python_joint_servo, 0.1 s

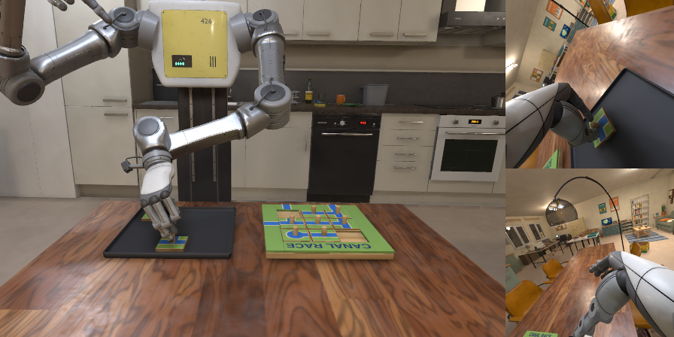R joints 39 44 3 120 -120 81 -112, 594 -151 493, 22 75 -62, 98 -18 12, 104, tips 9 -10 133, 25 112 135, 7 113 135, -11 113 131. L joints 52 12 -80 74 9 -85 75, 665 -2 35, 8 38 -92, -100 4 -7, 6, tips 16 -34 135, 17 -67 136, 7 -47 80, -11 -44 72. Torso joints 794. Camera 1333 140 351, -97 5 -25, 5 100 1
right.servo_j([0.689, 0.767, 0.053, 2.089, -2.086, 1.407, -1.951])
right.gripper.move(0.104)
right.move_thumb(0.009, -0.010, 0.133)
right.move_index(0.025, 0.112, 0.135)
right.move_middle(0.007, 0.113, 0.135)
right.move_ring(-0.011, 0.113, 0.131)
left.servo_j([0.907, 0.204, -1.404, 1.299, 0.151, -1.483, 1.312])
left.gripper.move(0.006)
left.move_thumb(0.016, -0.034, 0.135)
left.move_index(0.017, -0.067, 0.136)
left.move_middle(0.007, -0.047, 0.080)
left.move_ring(-0.011, -0.044, 0.072)
torso.move(0.794)

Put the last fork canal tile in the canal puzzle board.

left.servo_j([0.904, 0.200, -1.407, 1.287, 0.147, -1.473, 1.316])
left.gripper.move(0.000)
left.move_thumb(0.017, -0.040, 0.135)
left.move_index(0.018, -0.061, 0.136)
left.move_middle(0.007, -0.047, 0.079)
